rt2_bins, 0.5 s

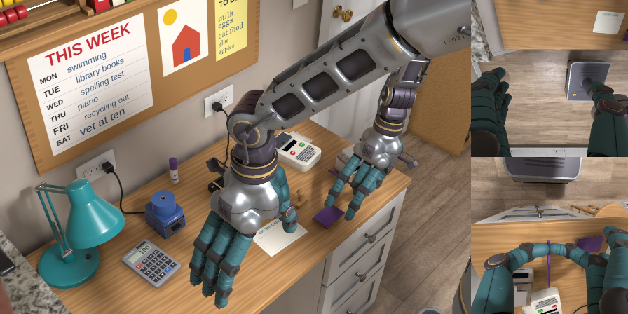R 558 -75 39, 0 19 -98, 0 98 19, 0, tips 0 -16 208, 37 136 226, 0 11 211, -37 141 224. L 447 550 373, 0 0 -100, 0 -100 0, 202, tips 0 120 232, 37 -117 234, 0 -117 234, -37 -117 234. Camera -70 1097 1298, 54 -52 -66, -69 -72 0

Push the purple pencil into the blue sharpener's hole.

0 127 128 139 128 128 128 255 128 130 126 128 125 129 128 126 126 128 122 131 128 128 128 128 128 128 0 128 128 128 128 128 128 128 128 128 128 128 128
